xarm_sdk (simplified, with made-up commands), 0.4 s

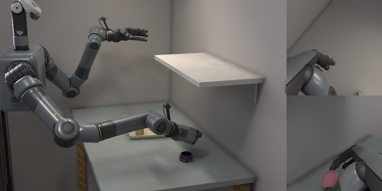R 772 -219 86, 34 78 -53, 88 -46 -12, 22, tips 16 20 124, 26 72 125, 6 45 65, -13 42 58. L 584 236 454, 76 -64 -11, -64 -76 -5, 96, tips 17 13 122, 29 -106 124, 6 -107 125, -18 -107 121. Camera 403 -1861 754, 9 96 -28, 100 -10 0
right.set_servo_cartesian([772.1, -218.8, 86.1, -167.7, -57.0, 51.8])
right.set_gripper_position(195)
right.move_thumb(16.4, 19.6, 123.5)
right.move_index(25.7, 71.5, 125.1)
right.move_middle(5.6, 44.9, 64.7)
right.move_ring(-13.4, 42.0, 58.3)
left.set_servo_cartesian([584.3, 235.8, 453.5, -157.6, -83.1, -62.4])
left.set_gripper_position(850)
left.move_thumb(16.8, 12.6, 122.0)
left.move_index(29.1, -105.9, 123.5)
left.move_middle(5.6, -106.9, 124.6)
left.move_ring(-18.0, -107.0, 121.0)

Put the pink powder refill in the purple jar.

right.set_servo_cartesian([779.9, -232.0, 88.1, -167.5, -57.0, 50.3])
right.set_gripper_position(60)
right.move_thumb(17.3, 25.8, 122.6)
right.move_index(25.3, 65.1, 123.8)
right.move_middle(5.6, 45.0, 64.6)
right.move_ring(-13.3, 41.6, 58.6)
left.set_servo_cartesian([583.9, 236.1, 453.8, -157.5, -83.1, -62.5])
